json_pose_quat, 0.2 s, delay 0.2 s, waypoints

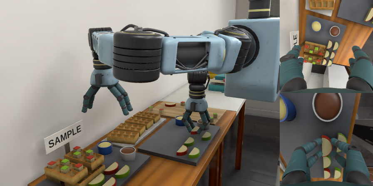R 256 -8 899, 0 0 -100, -100 -9 0, 18, tips 19 -17 130, 19 18 130, -19 18 130, -19 -17 130. L 416 328 1061, 0 0 -100, -95 -32 0, 112, tips 19 71 128, 19 -71 128, -19 -71 128, -19 71 128. Base. Camera -127 889 1331, 57 -78 -28, -81 -58 -4
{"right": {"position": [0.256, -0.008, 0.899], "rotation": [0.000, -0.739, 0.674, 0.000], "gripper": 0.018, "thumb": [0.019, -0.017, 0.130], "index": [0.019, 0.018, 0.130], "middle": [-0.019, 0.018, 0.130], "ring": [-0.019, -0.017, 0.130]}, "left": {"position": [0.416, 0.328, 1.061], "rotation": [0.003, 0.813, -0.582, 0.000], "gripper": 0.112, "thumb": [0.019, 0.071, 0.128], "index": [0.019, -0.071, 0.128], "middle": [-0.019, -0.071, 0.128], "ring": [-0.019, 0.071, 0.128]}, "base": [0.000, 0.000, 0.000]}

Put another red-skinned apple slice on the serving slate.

{"right": {"position": [0.255, -0.011, 0.885], "gripper": 0.004, "thumb": [0.019, -0.012, 0.129], "index": [0.019, 0.010, 0.128], "middle": [-0.019, 0.010, 0.128], "ring": [-0.019, -0.010, 0.128]}, "left": {"position": [0.417, 0.328, 1.061], "index": [0.019, -0.070, 0.128], "middle": [-0.019, -0.070, 0.128]}}
